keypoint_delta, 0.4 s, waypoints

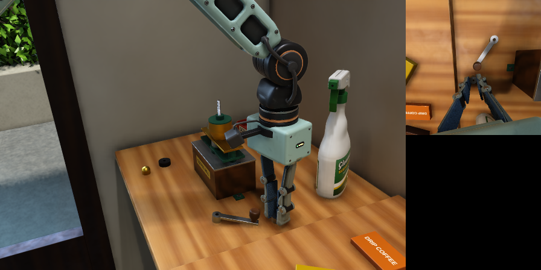R 104 441 589, 0 100 0, -58 0 82, 18. Base. Camera 466, -3 43 90, 100 7 0

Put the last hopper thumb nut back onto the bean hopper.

R499457502502501514499501487
